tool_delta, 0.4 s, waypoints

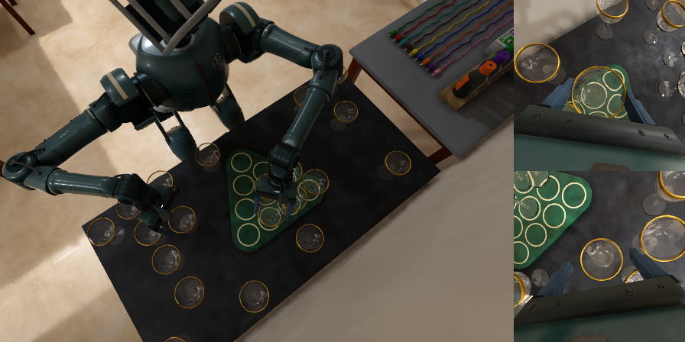R -238 900 163, 38 91 -17, -40 0 -92, 104. L 51 886 173, -14 82 -56, -97 -1 23, 87. Base. Camera 1044, 1 94 33, 100 -1 0

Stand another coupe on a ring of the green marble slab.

R486500536 L478500530500500500495 B500500500
